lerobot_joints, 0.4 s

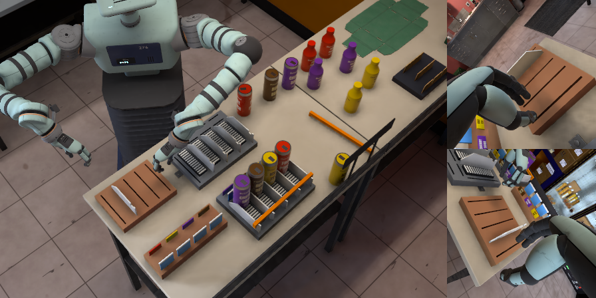R joints 87 71 -51 98 128 -82 13, 552 -178 182, 0 0 -100, 52 85 0, 46, tips 13 10 104, 20 68 105, 5 69 105. L joints 123 60 -110 97 135 -40 0, 560 83 118, -5 -2 -100, -55 84 2, 19, tips 12 -24 104, 20 -55 105, 5 -55 105. Torso joints 177. Base. Camera 1469 182 1511, -56 6 -82, 10 99 0
{"right_j1.pos": 87.3, "right_j2.pos": 71.3, "right_j3.pos": -51.4, "right_j4.pos": 98.1, "right_j5.pos": 127.6, "right_j6.pos": -81.7, "right_j7.pos": 12.5, "right_grip.pos": 58, "right_thumb_x.pos": 12.5, "right_thumb_y.pos": 9.7, "right_thumb_z.pos": 104.5, "right_index_x.pos": 19.7, "right_index_y.pos": 68.3, "right_index_z.pos": 105.1, "right_middle_x.pos": 5.4, "right_middle_y.pos": 69.2, "right_middle_z.pos": 104.9, "left_j1.pos": 122.9, "left_j2.pos": 60.2, "left_j3.pos": -109.5, "left_j4.pos": 97.0, "left_j5.pos": 135.0, "left_j6.pos": -40.1, "left_j7.pos": 0.2, "left_grip.pos": 23, "left_thumb_x.pos": 12.0, "left_thumb_y.pos": -24.1, "left_thumb_z.pos": 104.4, "left_index_x.pos": 19.5, "left_index_y.pos": -55.3, "left_index_z.pos": 105.4, "left_middle_x.pos": 5.0, "left_middle_y.pos": -55.4, "left_middle_z.pos": 104.9, "t1.pos": 176.5, "forward.pos": 0.0, "left.pos": 0.0, "turn_left.pos": 0.0}

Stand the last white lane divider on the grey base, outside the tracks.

{"right_j1.pos": 86.7, "right_j2.pos": 71.1, "right_j3.pos": -51.5, "right_j4.pos": 98.1, "right_j5.pos": 127.3, "right_j6.pos": -81.3, "right_j7.pos": 12.2, "right_grip.pos": 58, "right_thumb_x.pos": 12.1, "right_thumb_y.pos": 9.4, "right_thumb_z.pos": 104.5, "right_index_x.pos": 19.7, "right_index_y.pos": 68.1, "right_index_z.pos": 105.1, "right_middle_x.pos": 5.3, "right_middle_y.pos": 69.7, "right_middle_z.pos": 104.9, "left_j1.pos": 122.5, "left_j2.pos": 41.7, "left_j3.pos": -108.6, "left_j4.pos": 78.7, "left_j5.pos": 136.7, "left_j6.pos": -40.5, "left_j7.pos": 4.5, "left_grip.pos": 23, "left_thumb_x.pos": 12.2, "left_thumb_y.pos": -24.0, "left_thumb_z.pos": 104.4, "left_index_x.pos": 19.5, "left_index_y.pos": -55.3, "left_index_z.pos": 105.4, "left_middle_x.pos": 4.9, "left_middle_y.pos": -55.4, "left_middle_z.pos": 104.9, "t1.pos": 179.2, "forward.pos": 0.0, "left.pos": 0.0, "turn_left.pos": 0.0}
